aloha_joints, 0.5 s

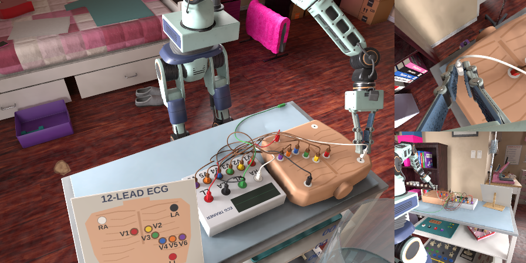R joints -26 70 4 56 -54 40 85, 767 239 129, 57 -23 -79, -34 -94 3, 13. Torso joints 422. Base. Camera 1157 -542 860, -65 31 -69, 43 90 0
[-0.450, 1.220, 0.073, 0.984, -0.948, 0.692, 1.479, 0.10, 0.422, 0.000, 0.000, 0.000]

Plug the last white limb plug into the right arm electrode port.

[-0.452, 1.238, 0.066, 0.974, -0.950, 0.684, 1.486, 0.00, 0.422, 0.000, 0.000, 0.000]
